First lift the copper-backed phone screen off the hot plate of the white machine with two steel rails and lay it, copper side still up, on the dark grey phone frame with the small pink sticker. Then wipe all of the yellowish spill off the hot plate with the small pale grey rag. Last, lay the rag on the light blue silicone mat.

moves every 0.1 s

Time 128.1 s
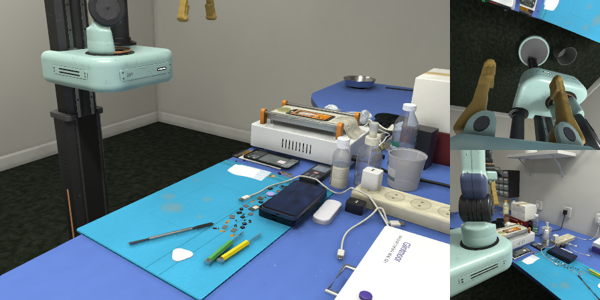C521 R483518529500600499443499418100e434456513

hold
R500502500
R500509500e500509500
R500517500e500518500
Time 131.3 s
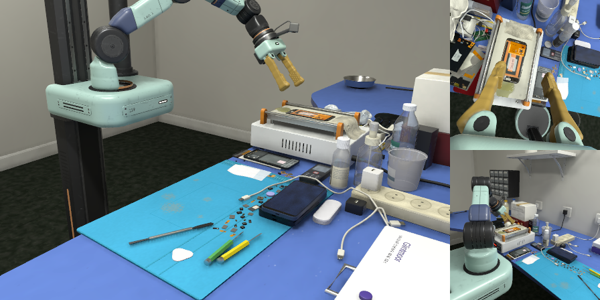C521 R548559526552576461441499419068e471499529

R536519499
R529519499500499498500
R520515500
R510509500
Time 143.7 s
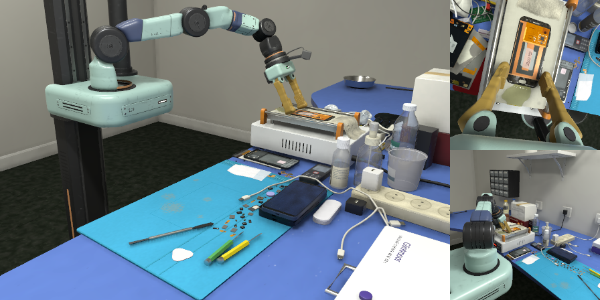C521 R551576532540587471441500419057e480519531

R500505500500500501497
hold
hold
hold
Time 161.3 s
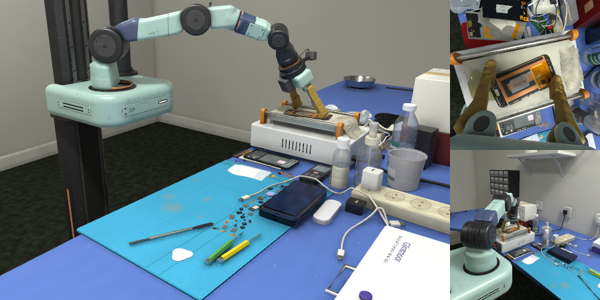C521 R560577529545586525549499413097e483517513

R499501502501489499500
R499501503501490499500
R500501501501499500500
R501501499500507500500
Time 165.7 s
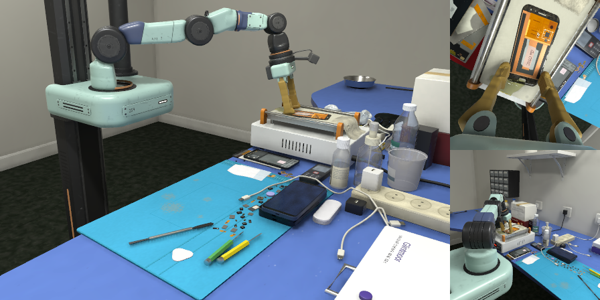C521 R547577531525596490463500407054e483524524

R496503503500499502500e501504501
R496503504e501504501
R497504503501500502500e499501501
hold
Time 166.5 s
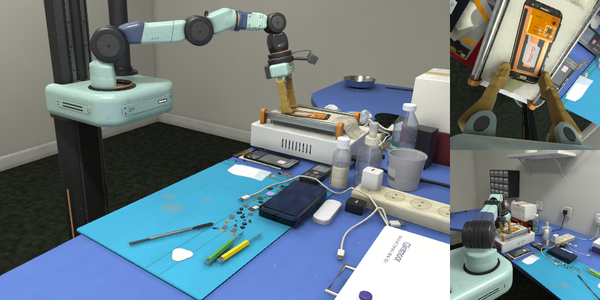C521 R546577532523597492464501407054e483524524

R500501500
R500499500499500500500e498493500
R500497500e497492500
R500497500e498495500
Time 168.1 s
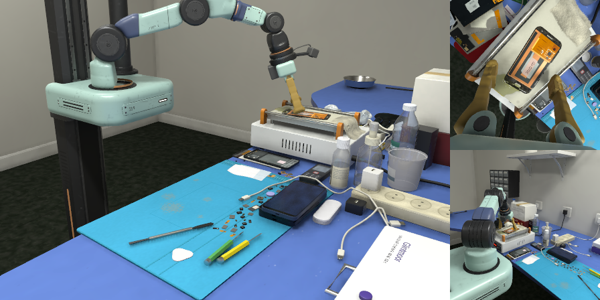C521 R552574530536593500496502400094e481512521

R511500496501482494500
R511501496500482494500
R511501496500482494500
R511501496500482494500
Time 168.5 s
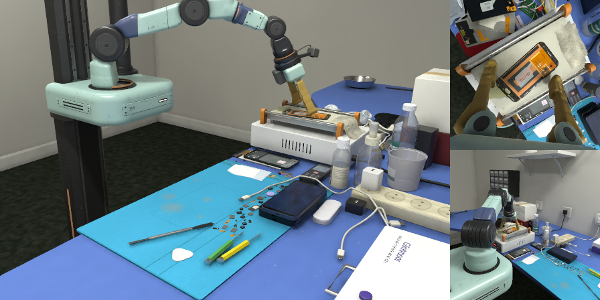C521 R556575529541591510520502402096e481512517

R510501496500483494500
R507501497500486495500
R505501498500490496500
R503504499500495498500
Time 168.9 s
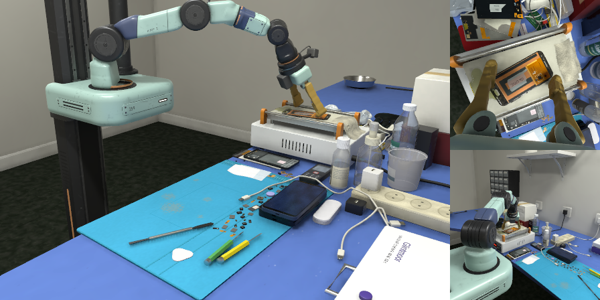C521 R559575528545587520541500409096e482514514

R501507500500497499500
R499506502500494499500
R498502504501490499500
R496501504501488499500
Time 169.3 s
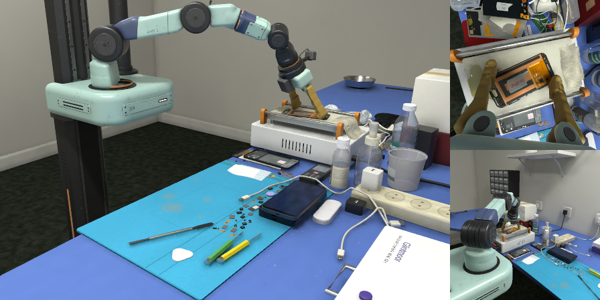C521 R559577529544586525550500413096e483515513

R497501504501489499500
R498501503500493499500
hold
R499501501500499500500
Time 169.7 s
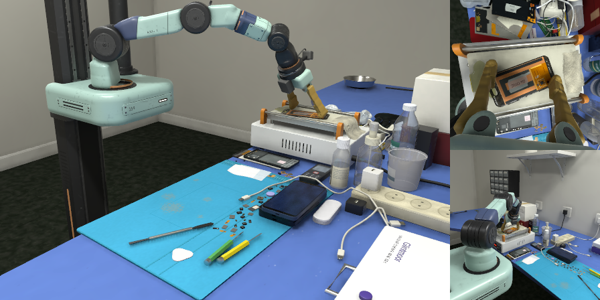C521 R558577530543585529557500418095e483516512

hold
hold
R499499500
R499497500
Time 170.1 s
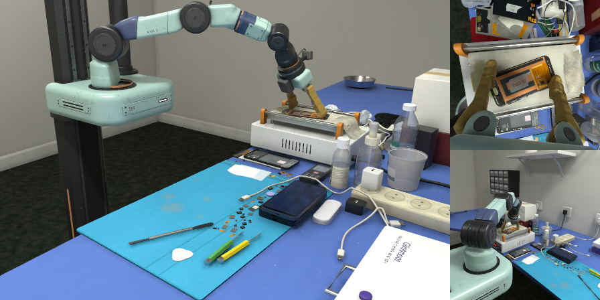C521 R558577530543585530557500418096e483515511

R500498499499504501500
R500500498499508503500
R500500498499510503500
R500501498498509503500
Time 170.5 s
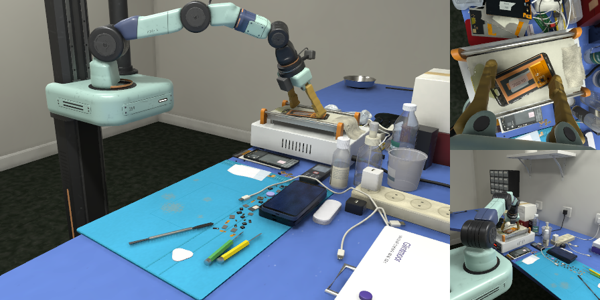C521 R558576529542587523548500412096e483515513

R500502498499506502500
R499503500500501500500
R499502501501493498500
R499500502502486496500
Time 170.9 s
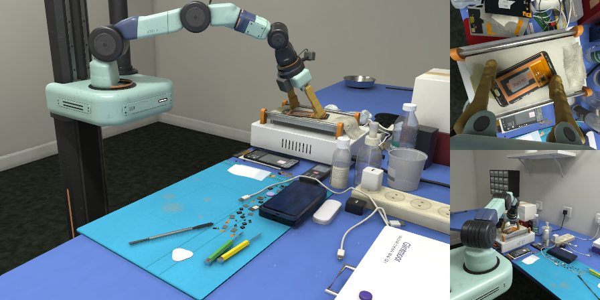C521 R558577529542587525551500414096e483515513

R499500502503483495500
R499501502503484495500
R500501502502490497500
hold
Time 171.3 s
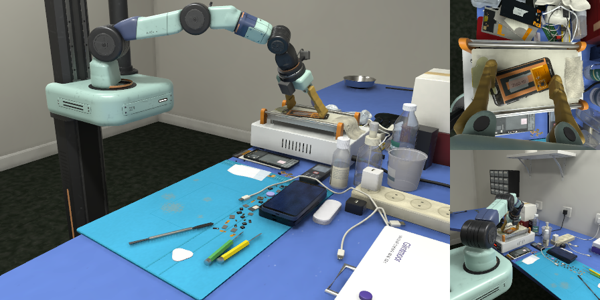C521 R558577530542583536565500424096e483516510

hold
R499499500
R499498499499500501500
R501498499499504501500
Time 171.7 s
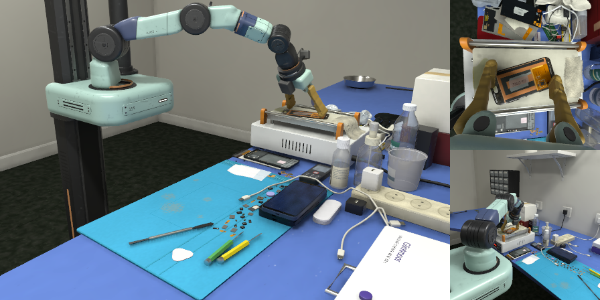C521 R558576530541584535565500424096e483516510

R503499498499509502500
R503500498498511502500
R503501498498511502500
R502502498499507501500
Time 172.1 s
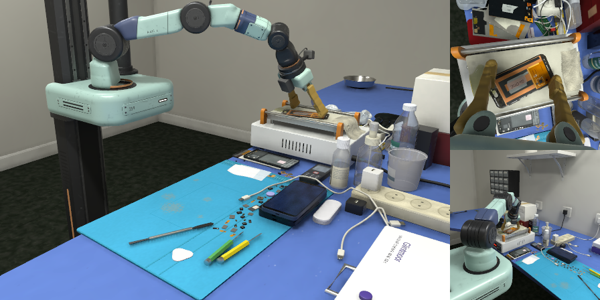C521 R559576529544586527552500415096e483515512

R500503499
R498502502501495499500
R497500504501489498500
R497501505502487498500
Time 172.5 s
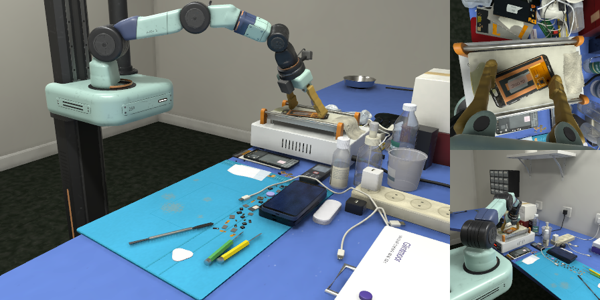C521 R558577530543585532560499420095e483516511

R497501505503488497500
R498501503502493498500
hold
hold
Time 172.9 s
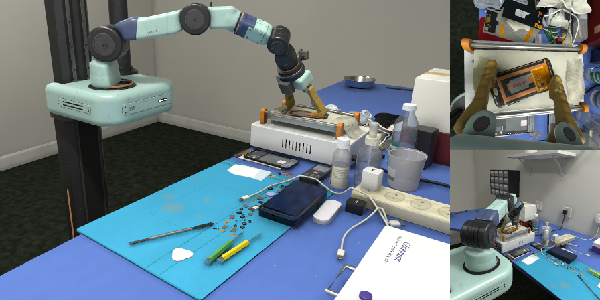C521 R558577531542583537566500425096e483516510

R498497500499501501490
R496493500499503502490
R496493500499508503460
R496496499498513505460
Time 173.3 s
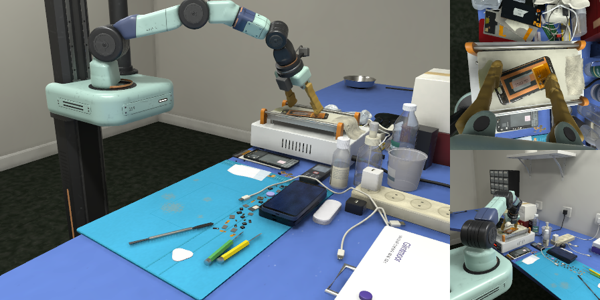C521 R556575531542585532560501420066e482513511

R495498499497516506475
R494499500497517507500
R494500500497517507500
R494500500497517507500
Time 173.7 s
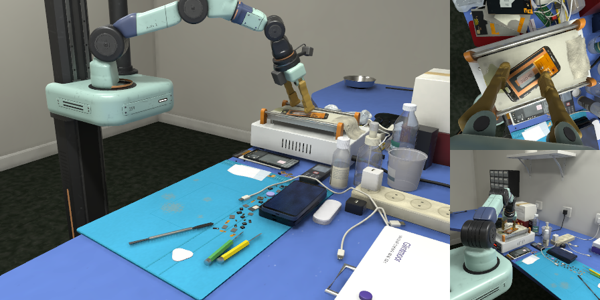C521 R554574531539590518538502408054e481510515

R493500500497517507500
R493500499497517507500
R493500500498518507500
R493501500500518506500
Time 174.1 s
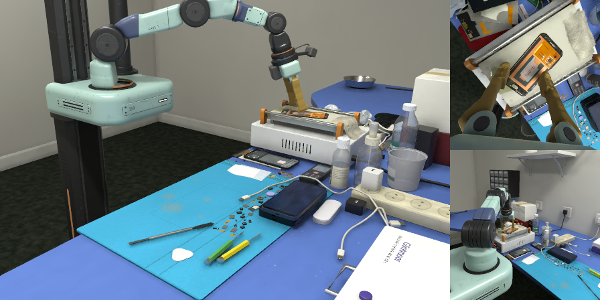C521 R551574531533594505513501401054e481512519

R492501500500518505500
R491501500500518504500
R491501501500518504500
R492502501500517504500
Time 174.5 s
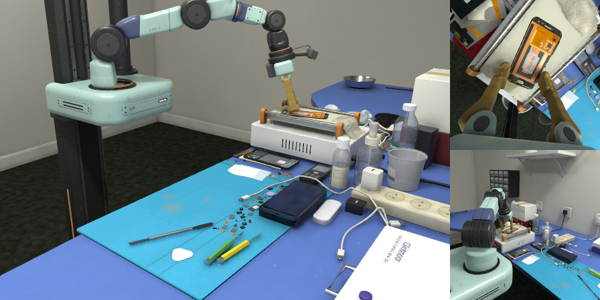C521 R548575531528596497486500401054e481514522

R494502500500513503500
R496501500500508502500
hold
R499500500501501500500
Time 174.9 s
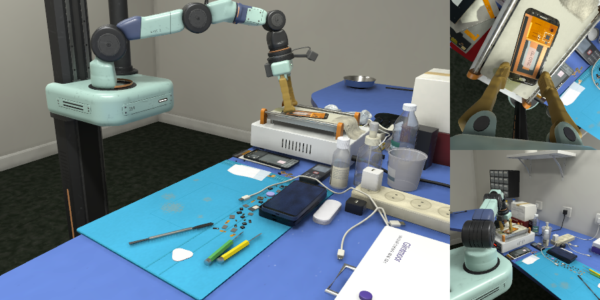C521 R546575531525597494476500403054e482516523

hold
hold
R501503500500501501500
R500506500500502502500e506523502
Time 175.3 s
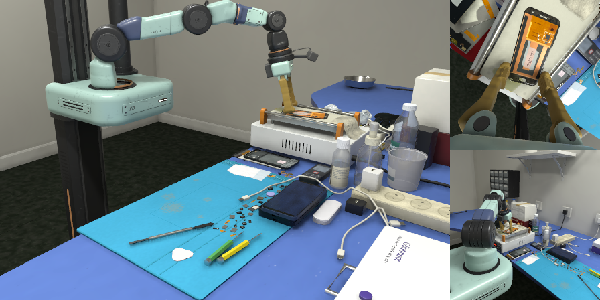C521 R546576531524597494474500403054e482517523

R500507500
R500506500500500501500
hold
hold
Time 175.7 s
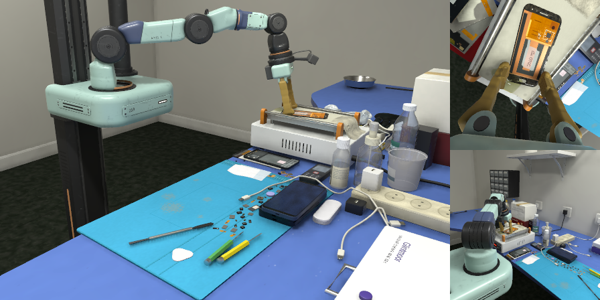C521 R546577531523597494474500403055e483523523

hold
R500501500
R500500500
R499498500
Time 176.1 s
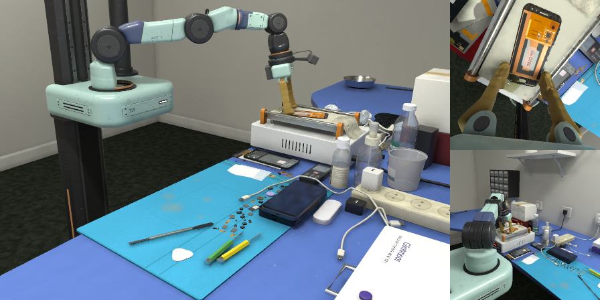C521 R546577531522597494474500403056e483522523

R498497500
hold
hold
R500499500
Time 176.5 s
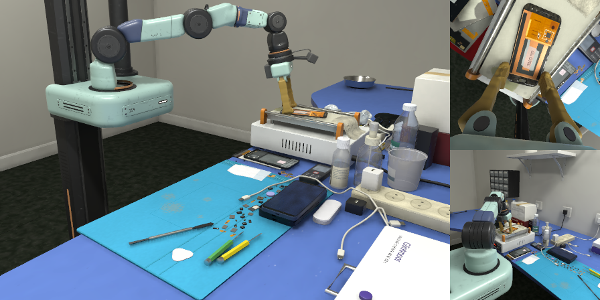C521 R546576531523597494474500403056e483520523

R500500500500500501500
R500500500
hold
hold
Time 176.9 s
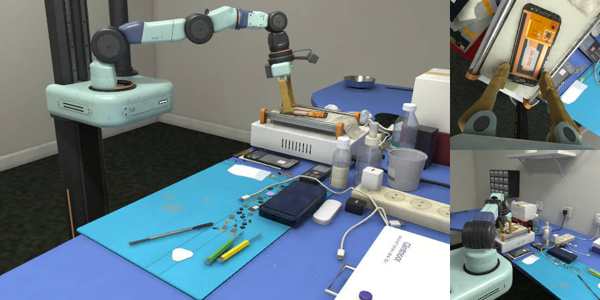C521 R546576531522597494474500403056e483523523

R499496500
R497492499
R496489497
R495489495
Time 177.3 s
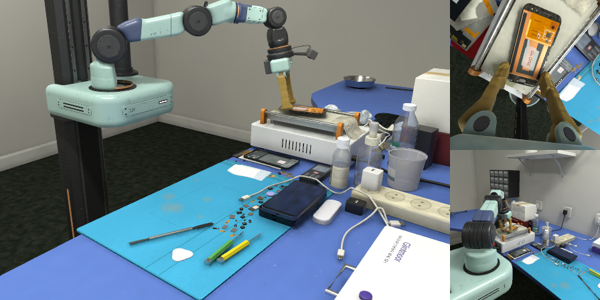C521 R545573531522597494474500403056e482518523

R496493496
R498498498
hold
hold
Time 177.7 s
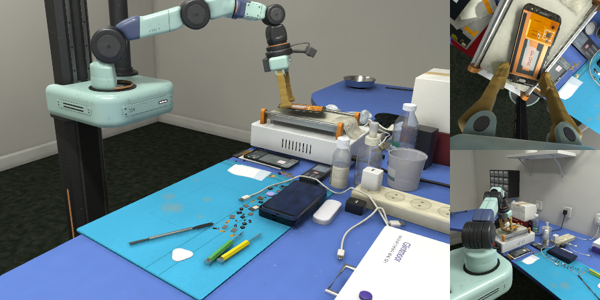C521 R544572530522597494474500403056e481514522

R494497493500503500500
R487494486500507500500
R478493477500511500500
R470494470500513500500
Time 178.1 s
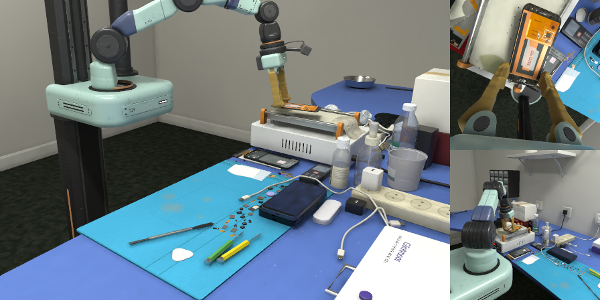C521 R537570523521597492463500407056e477504520

R465497465500515500500
R464504464500515500500
R471520471500512501500
R480535480500508501500
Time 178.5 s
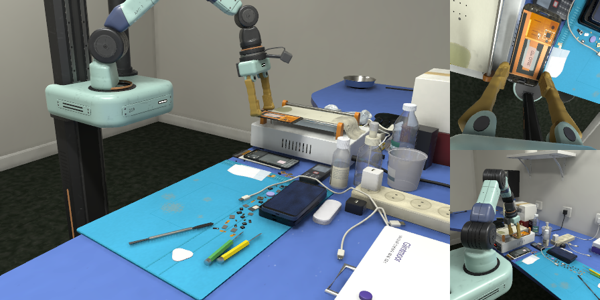C521 R525575509520597489446501416056e468492514

R490544491499504501500
R497546499
R500540503
R501531502
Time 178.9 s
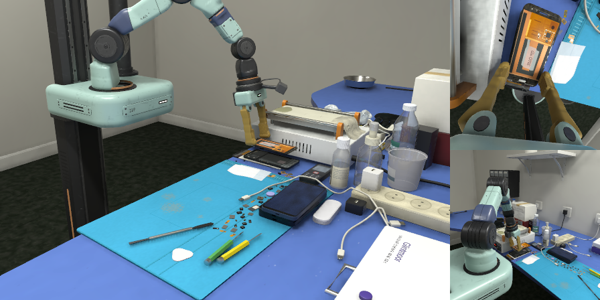C521 R523593509519597487444500417056e474499514

R501523501
R501517501
R501511501
R500507501
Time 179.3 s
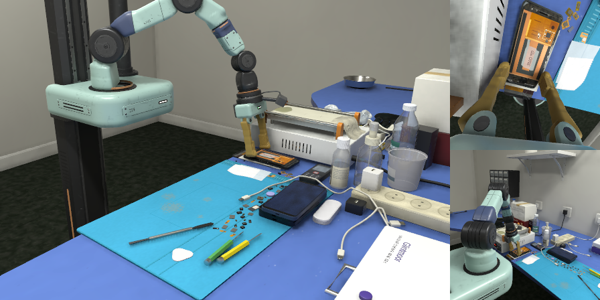C521 R524600509519597487444500417056e478504514

R499504500
hold
hold
R500500500
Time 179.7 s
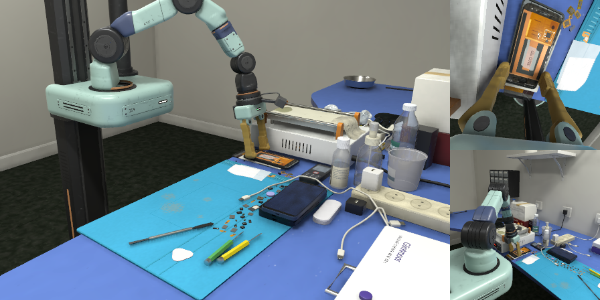C521 R524600509519597487445500417056e478505514

R500500500500500500506
hold
hold
hold
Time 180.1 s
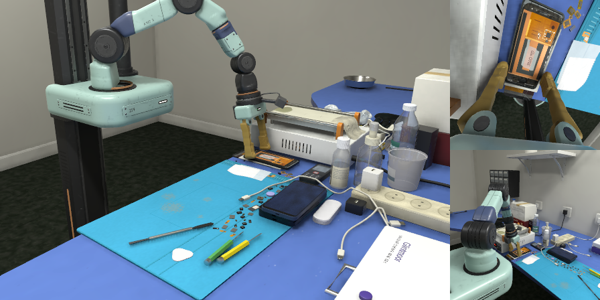C521 R524600509519597487445500417062e478505514

hold
hold
R500490500
R500478499
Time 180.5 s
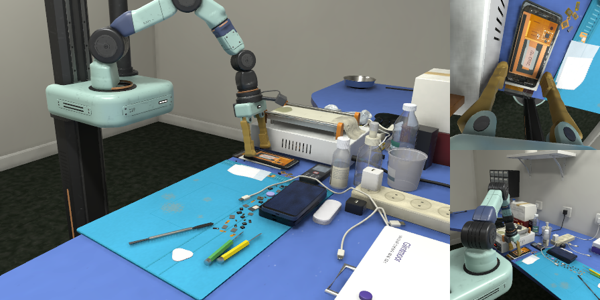C521 R524597509519597487444500417062e477504514

R501464497500499500500
R503455493500497499470
R511451490498494496500
R520453488496491494500
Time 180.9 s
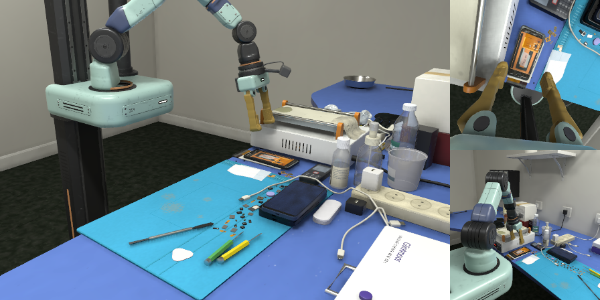C521 R527578506524596487450501413061e471494512

R530460489495490492500
R537468492495491490500
R541480498495491488500
R544490503495491485500
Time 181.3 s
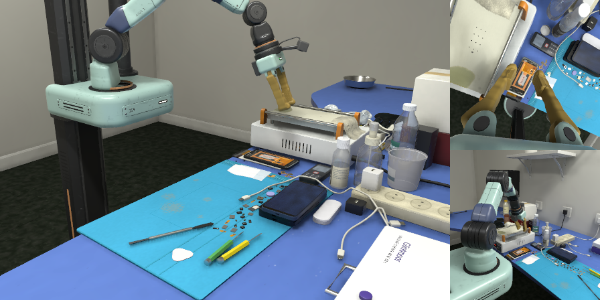C521 R540567504537592485461501408032e470494512

R548496506495491484500
R551497508495490483500
R552498508495490483500
R550499508495491483500
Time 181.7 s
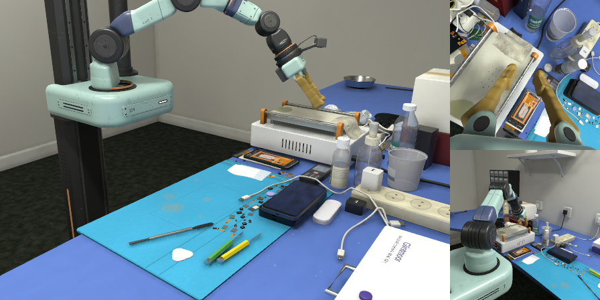C521 R563566507561578486476502403032e477503513

R545501508495492484500
R538505507496493485500
R528508506498494488500
R519510504499496491500
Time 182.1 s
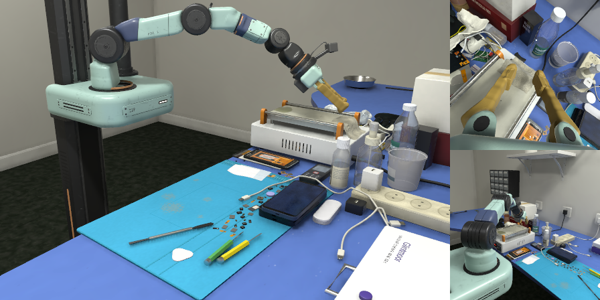C521 R577569510575565489485501401032e483516514

R511508502499498495500
R504506501
R501503500
R500502500
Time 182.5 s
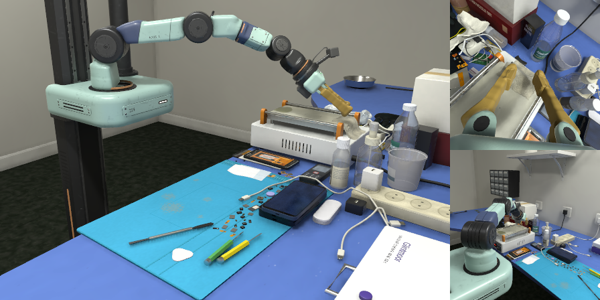C521 R579571510577563489486500401032e484521514

hold
hold
hold
R500505500
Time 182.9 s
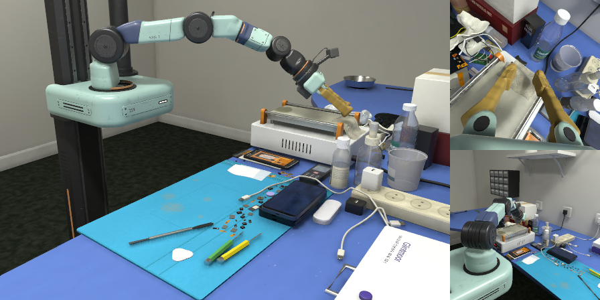C521 R579571510577563489486500401032e484521514

R500511500
R500512500
R500509500500500500468
R500506500
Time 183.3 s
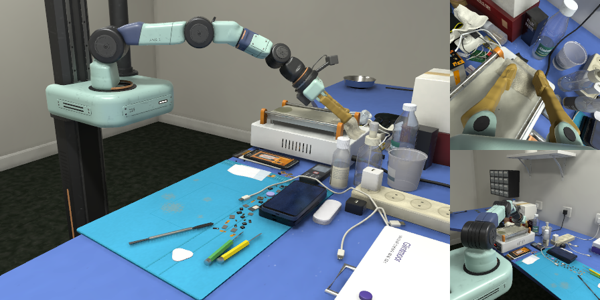C521 R579575510577563489486500401032e485524514

hold
R500503500
hold
R500502500
